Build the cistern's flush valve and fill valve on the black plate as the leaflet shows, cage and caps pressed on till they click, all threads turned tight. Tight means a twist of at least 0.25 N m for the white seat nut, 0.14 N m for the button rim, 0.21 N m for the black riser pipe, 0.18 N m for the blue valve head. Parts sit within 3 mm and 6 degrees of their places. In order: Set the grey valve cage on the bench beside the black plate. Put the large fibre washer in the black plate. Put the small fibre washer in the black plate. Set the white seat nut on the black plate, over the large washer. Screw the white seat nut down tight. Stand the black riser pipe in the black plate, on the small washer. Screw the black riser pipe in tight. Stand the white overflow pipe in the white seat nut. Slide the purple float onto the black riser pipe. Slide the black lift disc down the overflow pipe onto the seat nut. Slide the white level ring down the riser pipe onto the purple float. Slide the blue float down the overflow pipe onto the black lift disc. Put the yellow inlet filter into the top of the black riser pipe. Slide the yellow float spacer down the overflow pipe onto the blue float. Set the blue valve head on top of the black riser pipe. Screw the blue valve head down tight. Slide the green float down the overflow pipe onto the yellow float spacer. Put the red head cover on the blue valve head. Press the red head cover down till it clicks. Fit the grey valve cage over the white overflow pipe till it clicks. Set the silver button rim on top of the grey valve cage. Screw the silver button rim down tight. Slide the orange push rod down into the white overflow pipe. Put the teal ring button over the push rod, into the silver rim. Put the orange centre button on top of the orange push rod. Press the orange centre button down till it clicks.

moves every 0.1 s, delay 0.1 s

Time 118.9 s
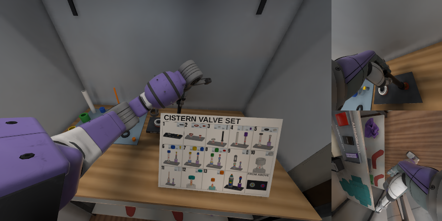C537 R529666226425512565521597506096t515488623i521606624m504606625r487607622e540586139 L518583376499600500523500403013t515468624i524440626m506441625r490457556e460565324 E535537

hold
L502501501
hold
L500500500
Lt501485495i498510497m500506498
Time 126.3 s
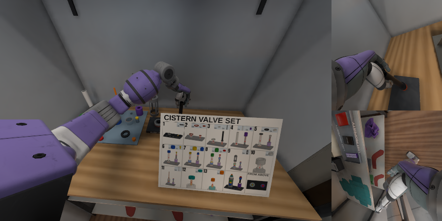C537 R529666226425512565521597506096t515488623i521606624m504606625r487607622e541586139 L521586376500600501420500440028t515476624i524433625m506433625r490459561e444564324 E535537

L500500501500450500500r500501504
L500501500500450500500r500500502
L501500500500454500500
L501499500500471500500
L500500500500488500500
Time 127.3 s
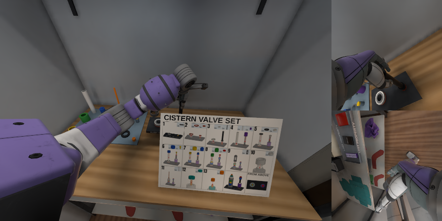C537 R529666226425512565521597506096t515488623i521606624m504606625r487607622e540586139 L521586376499600500495500400024t515473624i524434625m506434625r490460566e455567324 E535537

L497500499t500496500i500505500m500505500
L498500499500501500500t500501500i500505500m500505500
L500500500500502500500i500505500m500505500
Li500501500m500505500
L500501500500504500500t500499500i500502499m500500499
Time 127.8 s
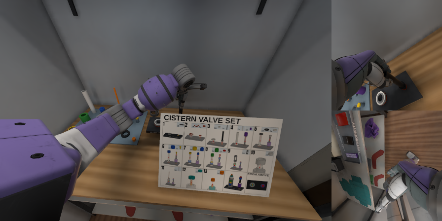C537 R529666226425512565521597506096t515488623i521606624m504606625r487607622e540586139 L520586376500600501492501400017t515472624i524441626m506441625r490460566e454567323 E535537

L500501499500520500500t500489498i499505498m500503498r500500499
L500500499500537500500t501481495i498510497m500507497r500500497
L500500499500545500500i498510497m500508497
L500500499500547500500t501481494i498512496m499509496r500500497
L500500499499546500500t501479493i498513495m499510495r500500497
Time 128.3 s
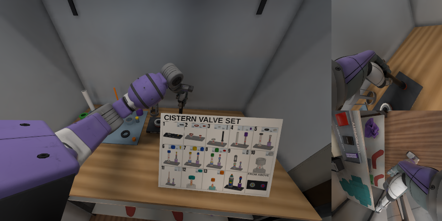C537 R529666226425512565521597506096t515488623i521606624m504606625r487607622e541586139 L520586376499600501444500417013t516469624i524441626m506441625r490460563e446566323 E535537

L499500499499548499500t501479492
L499500500500547499500t501479492r500500497
L499500500500548499500r500499497
L500500499500548500500
L500500499500545500500
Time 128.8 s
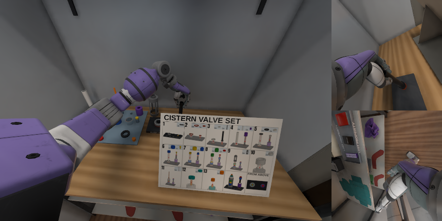C537 R529666226425512565521597506096t515488623i521606624m504606625r487607622e540586139 L520587376501600500401501486011t516468624i525442625m506441625r490459558e445562325 E535537

L500499499500529500500m500511495r500499498
hold
hold
hold
Lt500489497i498506498m500505498
L500500499500501501500t501500500i500501500m500501500
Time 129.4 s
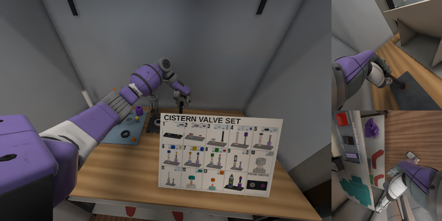C537 R529666226425512565521597506096t515488623i521606624m504606625r487607622e540586139 L520586375501600500402501520012t516468624i525442625m506441625r490458556e455557327 E535537

L500500499500502501500t500501500i500499500m500499500
L500500500500499500500t500501500i500498500m500498500
L499500500500481500500t500501500i500498500m500497500
L499500501500462500500t500502500i500497500m500497500
L499500500500454500500t500505500i500493500m500494500r500501504
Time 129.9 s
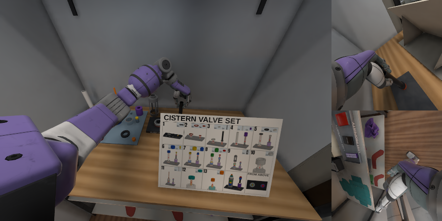C537 R529666226425512565521598506096t515488623i521606624m504606625r487607622e540586139 L520586375500600500400500504017t516471624i525440626m506438625r490458556e452558327 E535537

L500500500500452500500t499503500r500502506e473509493
L501500500500450500500t499501500i499495500r500502507
L501500501500450500500r500501506
L501500500500451499500
L501500500500451499500
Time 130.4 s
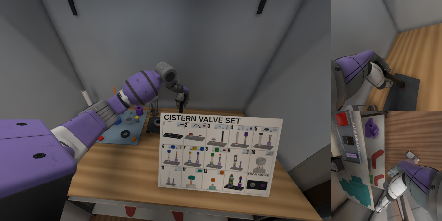C537 R529666226425512565521597506096t515488623i521606624m504606625r487607622e541586139 L520586376499600500432500427026t515474624i524433626m506433625r490460564e442563324 E535537

L500500500500451500500m501500500r500500501
L500500501500454501500
L500499501500470501500
L500500500
L499500500500498500500
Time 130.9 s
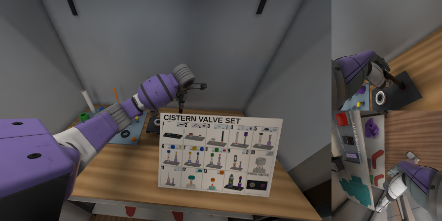C537 R529666226425512565521598506096t515488623i521606624m504606625r487607622e540586139 L520586376500600501495501400026t515474624i524433626m507433625r490460566e453566324 E535537

hold
hold
L501500500t500497500i500504500m500503500
L501500500500501500500t500495500i500506500m500505500
L501500500500502500500t500495500i500506500
Lt500495500i500507500m500505500
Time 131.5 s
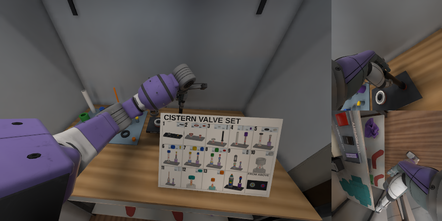C537 R529666226425512565521597506096t515488623i521606624m504606625r487607622e540586139 L520586376500600501495501400021t515472624i524436626m507436625r490460566e454566324 E535537

L500500500500501500500t500501500i500506500m500505500
L500500500500502500500i500507500m500505500
Lt500494499i499503499m499502499
L500501499499505500500t501483495i498506497m499505497r500499498
L500501499499523501500t502474491i498510495m499508495r500500497
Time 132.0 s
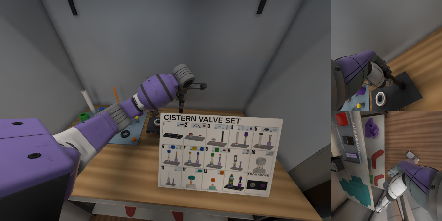C537 R529666226425512565521597506096t515488623i521606624m504606625r487607622e541586139 L520586376500600501492501400015t515472625i524442627m507441626r490460566e453566324 E535537

L500501500500543500500t503474491i498512495m500510495
L499500500500554500500t502476491i498513495r500500497
L499500500500556499500r500500497
L500500500500557499500m499511495
L500500500500557499500r500500497
